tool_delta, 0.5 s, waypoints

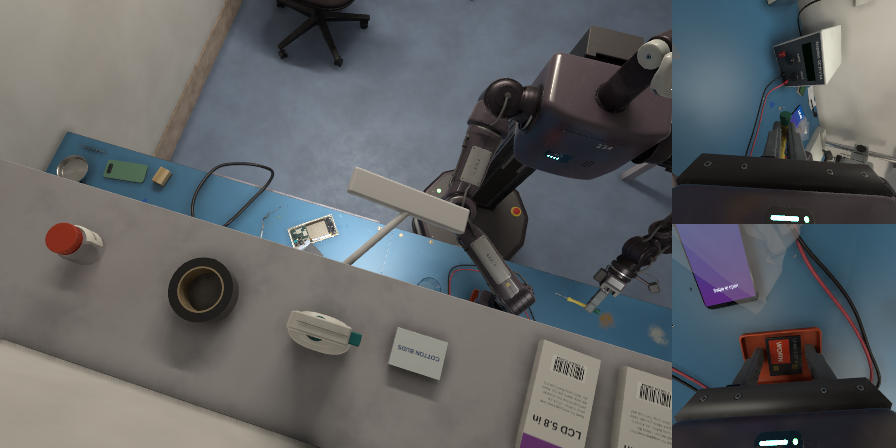R 487 1440 135, -3 100 -5, -89 -1 45, 59. L 747 1290 129, -46 57 -68, -50 -80 -33, 8. Base. Camera 1459, 0 96 28, 100 0 0

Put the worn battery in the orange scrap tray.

R500500494500500500501 L500500500500500500492 B500500500
